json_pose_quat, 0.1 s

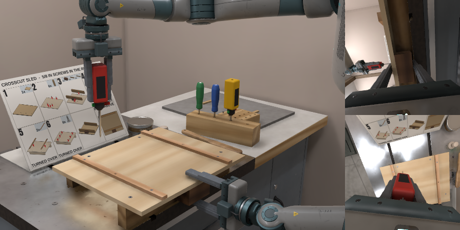R 746 -107 258, 0 0 -100, -78 -62 0, 42. L 464 -28 43, 85 -53 0, 0 0 -100, 70. Base. Camera 310 1064 624, 18 -93 -32, -98 -19 1
{"right": {"position": [0.746, -0.107, 0.258], "rotation": [0.002, -0.900, 0.436, 0.000], "gripper": 0.042}, "left": {"position": [0.464, -0.028, 0.043], "rotation": [0.344, -0.344, 0.618, -0.617], "gripper": 0.070}, "base": [0.000, 0.000, 0.000]}

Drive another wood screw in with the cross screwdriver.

{"right": {"position": [0.705, -0.178, 0.273], "rotation": [0.001, -0.954, 0.298, 0.007], "gripper": 0.032}, "left": {"position": [0.464, -0.029, 0.043]}}
